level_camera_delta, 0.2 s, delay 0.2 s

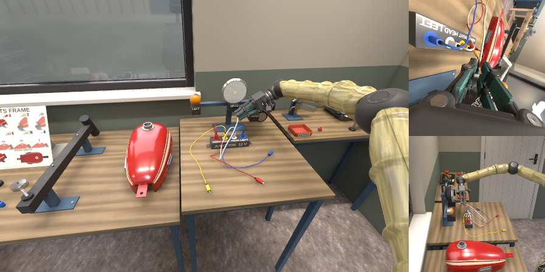R 179 434 816, -83 53 -16, -53 -85 -6, 13. Camera 592, 0 57 82, 100 0 0

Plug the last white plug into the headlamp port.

R499501503500500500487
